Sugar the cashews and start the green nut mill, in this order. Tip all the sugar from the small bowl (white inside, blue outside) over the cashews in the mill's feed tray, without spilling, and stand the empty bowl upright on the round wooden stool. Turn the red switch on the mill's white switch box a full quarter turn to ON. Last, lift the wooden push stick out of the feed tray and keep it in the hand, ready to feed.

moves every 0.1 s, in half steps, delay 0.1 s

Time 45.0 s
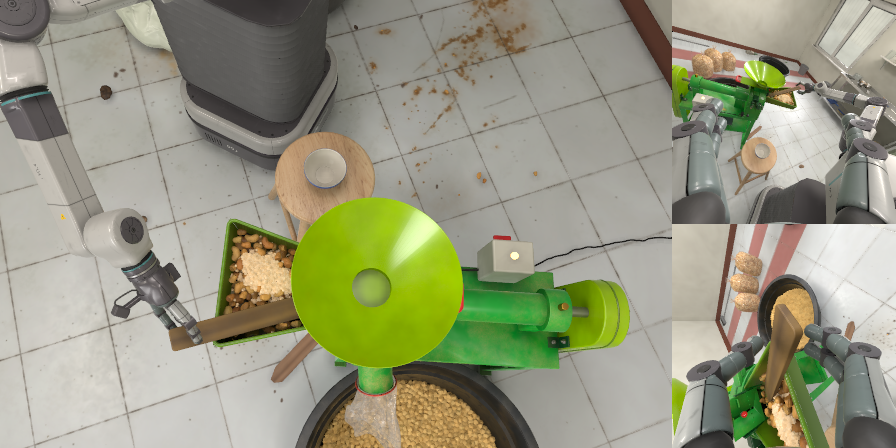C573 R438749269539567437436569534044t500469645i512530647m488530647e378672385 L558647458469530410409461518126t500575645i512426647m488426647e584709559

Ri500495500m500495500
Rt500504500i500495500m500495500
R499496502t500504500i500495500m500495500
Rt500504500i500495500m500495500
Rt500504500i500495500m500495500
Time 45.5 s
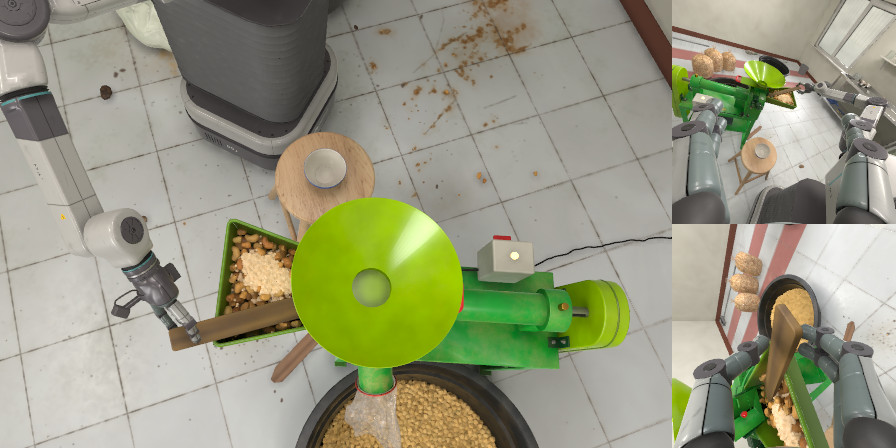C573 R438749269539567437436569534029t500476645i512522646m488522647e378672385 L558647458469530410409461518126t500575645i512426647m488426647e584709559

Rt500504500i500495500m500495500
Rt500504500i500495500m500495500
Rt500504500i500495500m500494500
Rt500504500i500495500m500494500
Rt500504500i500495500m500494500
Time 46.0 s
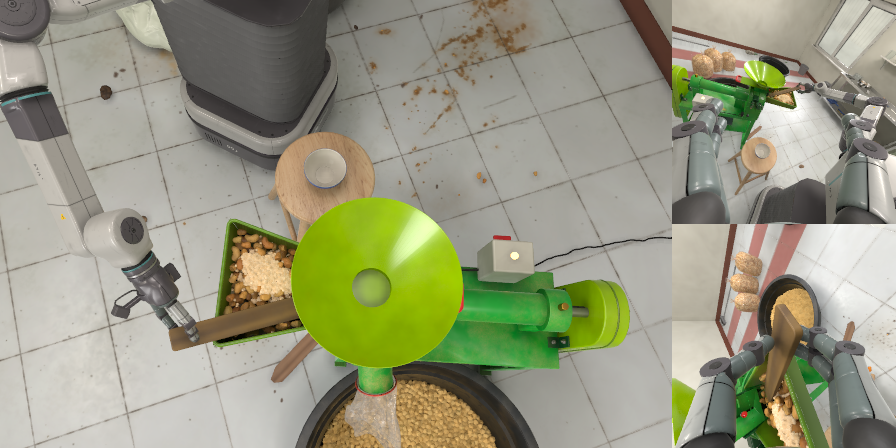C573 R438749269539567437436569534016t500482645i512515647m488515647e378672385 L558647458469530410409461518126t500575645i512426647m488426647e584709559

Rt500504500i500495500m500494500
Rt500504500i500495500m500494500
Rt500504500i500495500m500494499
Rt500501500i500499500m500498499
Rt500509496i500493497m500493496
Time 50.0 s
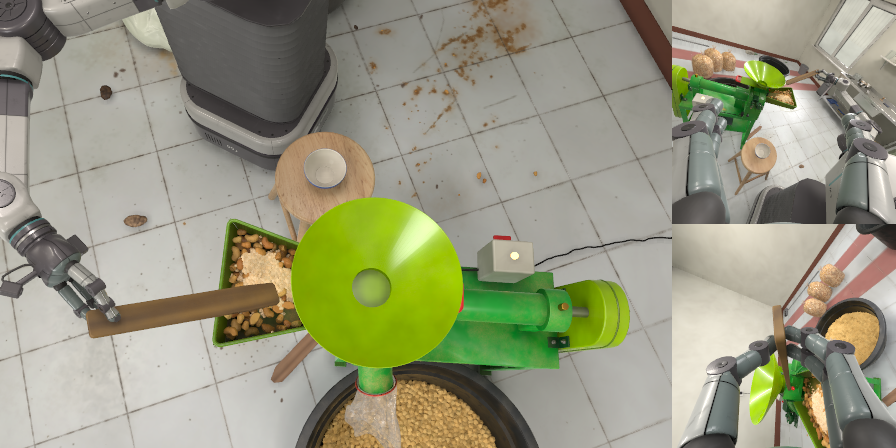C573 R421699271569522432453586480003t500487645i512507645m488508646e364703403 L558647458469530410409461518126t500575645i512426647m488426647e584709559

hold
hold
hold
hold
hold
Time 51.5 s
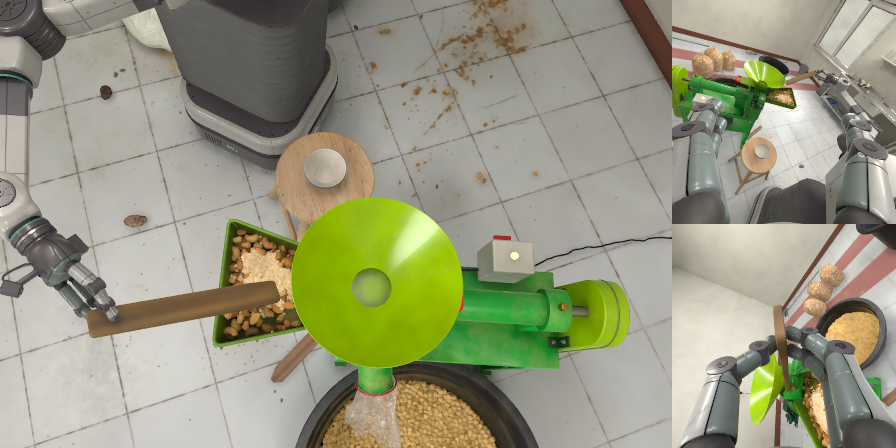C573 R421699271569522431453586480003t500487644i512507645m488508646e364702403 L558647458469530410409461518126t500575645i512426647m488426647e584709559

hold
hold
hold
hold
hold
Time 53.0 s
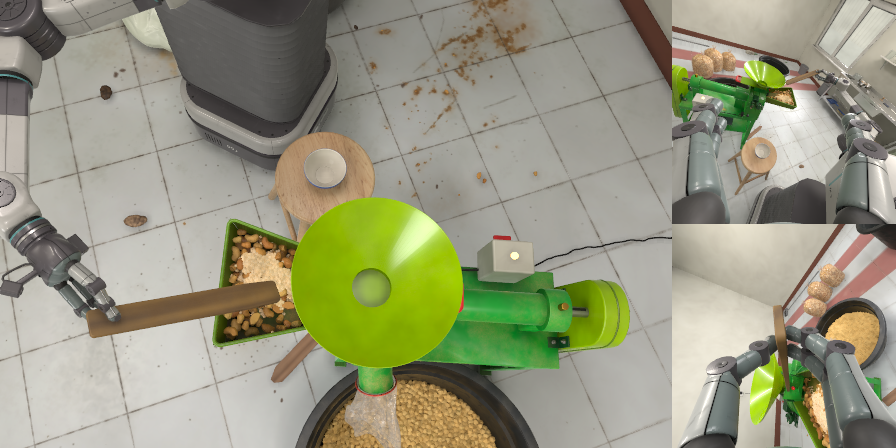C573 R421699271569522431453586480003t500487644i512507645m488508646e364702403 L558647458469530410409461518126t500575645i512426647m488426647e584709559

hold
hold
hold
hold
hold
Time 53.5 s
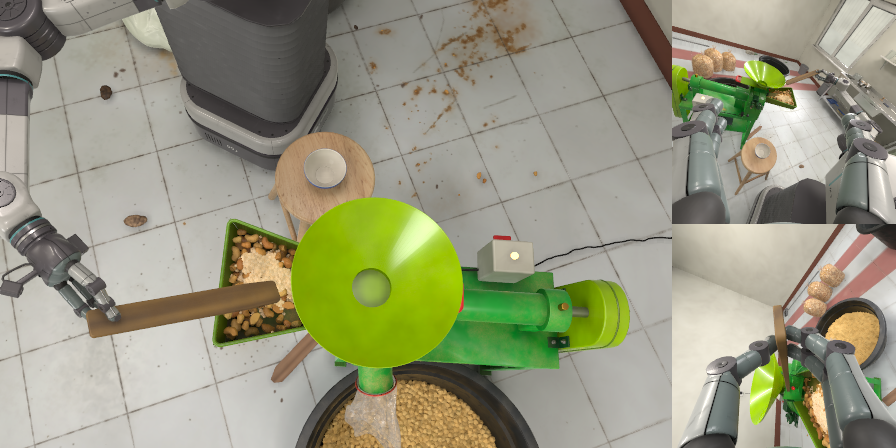C573 R421699271569522431453586480003t500487644i512507645m488508646e364702403 L558647458469530410409461518126t500575645i512426647m488426647e584709559

hold
hold
hold
hold
hold
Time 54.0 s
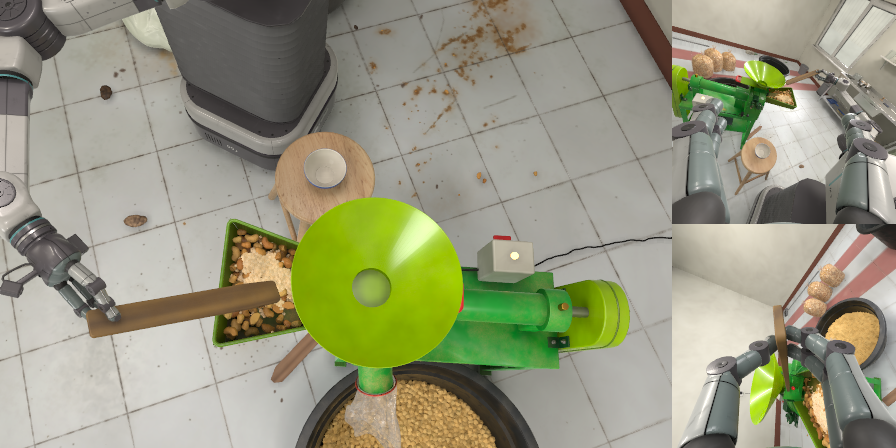C573 R421699271569522431453586480003t500487644i512507645m488508646e364702403 L558647458469530410409461518126t500575645i512426647m488426647e584709559

hold
hold
hold
Ri500489495
hold
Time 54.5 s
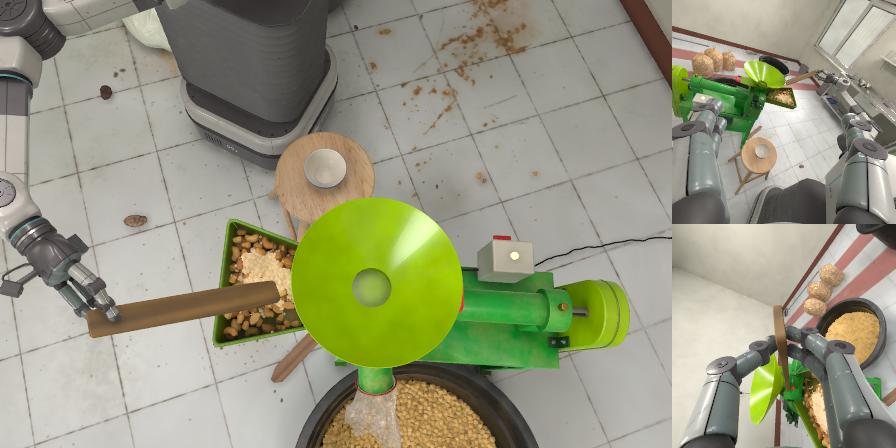C573 R421699271569522431453586480003t500487644i512507645m488508646e364702403 L558647458469530410409461518126t500575645i512426647m488426647e584709559

hold
hold
hold
hold
hold
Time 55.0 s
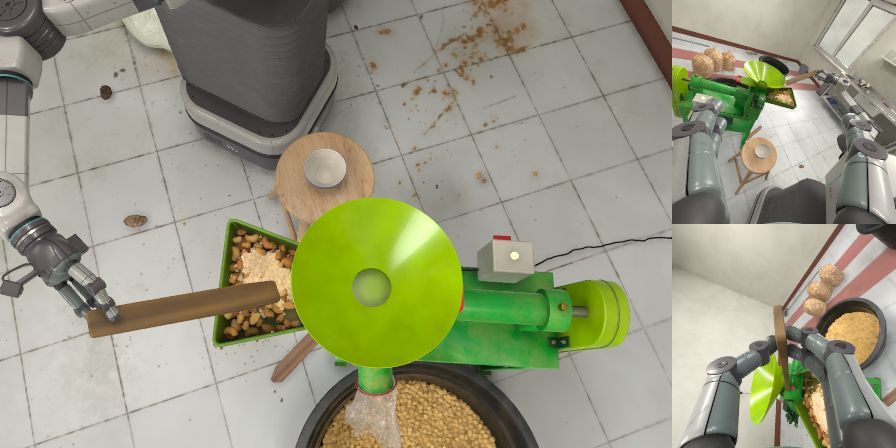C573 R421699271569522431453586480003t500487644i512507645m488508646e364702403 L558647458469530410409461518126t500575645i512426647m488426647e584709559

hold
hold
hold
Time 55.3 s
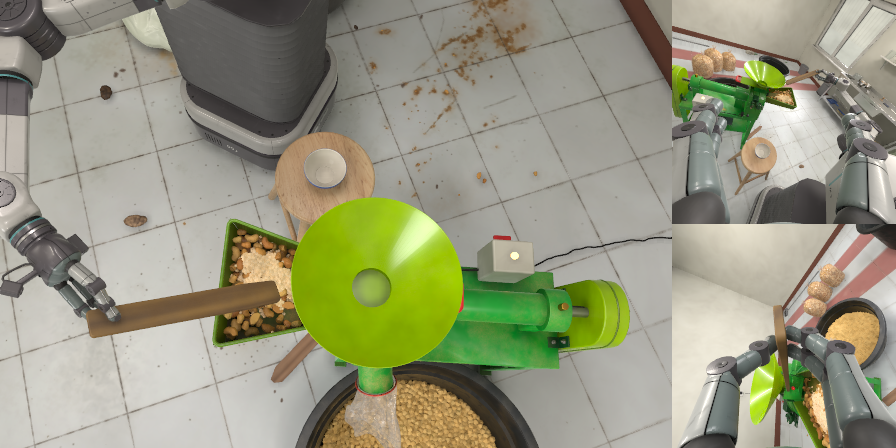C573 R421699271569522431453586480003t500487644i512507645m488508646e364702403 L558647458469530410409461518126t500575645i512426647m488426647e584709559

hold
hold
hold
hold
hold
hold
hold
hold
hold
hold
Rt500524486i500489496
hold
hold
hold
hold
hold
hold
hold
hold
hold
hold
hold
hold
hold
hold
hold
hold
hold
hold
hold
hold
hold
hold
hold
hold
hold
hold
hold
hold
hold
Rt500523487i500487494
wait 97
done
